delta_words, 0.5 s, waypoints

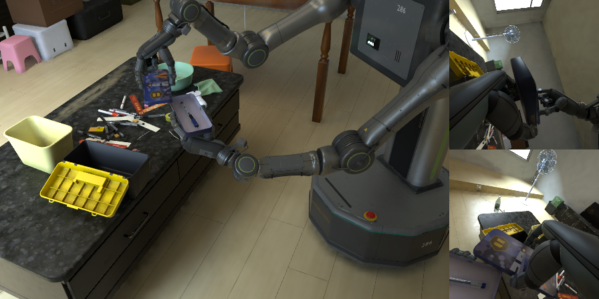R -237 608 1171, 0 99 -12, -98 -2 -20, 54, tips 19 6 149, 17 102 149, 8 54 74, -12 51 67, -26 50 60. L -134 671 1085, -30 -47 83, 94 0 34, 52, tips 17 -9 148, 17 -102 149, 8 -54 74, -12 -51 67, -26 -50 60. Camera 978, -2 60 80, 100 3 0

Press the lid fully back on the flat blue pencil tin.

R right 95 up 9 near 89 ccw 8 close 15t500511500i501488500m500500500r500499500l501500500 L right 0 tipaway 0 close 15t502468496i503533495m501502501r500500500l500500500
